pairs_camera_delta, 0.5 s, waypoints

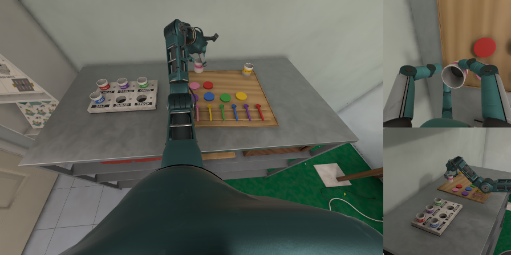R 48 -361 675, 29 16 94, -54 84 3, 44, tips 0 -21 148, 30 17 152, -30 17 152. Base. Camera 496, 0 -54 -84

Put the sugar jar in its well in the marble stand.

position x=-183 y=+44 z=-54 rotation rx=-0.7 ry=+2.4 rz=+3.8 grip=-15 thumb thumb_x=+0 thumb_y=+0 thumb_z=-1 index index_x=-18 index_y=-10 index_z=-7 middle middle_x=+18 middle_y=-10 middle_z=-7 | base forward=+0 left=+0 turn_left=+0.0
